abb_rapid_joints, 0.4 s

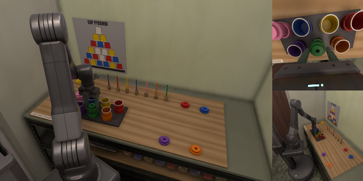R joints -48 33 103 0 44 31, 382 259 103, 0 0 -100, 29 -96 0, 60. Torso joints 475. Base. Camera -145 -439 826, 65 47 -60, 58 -82 -1
MoveAbsJ [-47.8,33.4,102.9,0.3,43.8,30.6], vmax, fine, tool0;
g_MoveTo 60.0;
Set_torso [475.3];
Set_base [0.0,0.0,0.0];

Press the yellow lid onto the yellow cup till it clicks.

MoveAbsJ [-49.5,33.8,95.2,-0.9,49.6,31.7], vmax, fine, tool0;
Set_base [0.1,0.0,0.0];
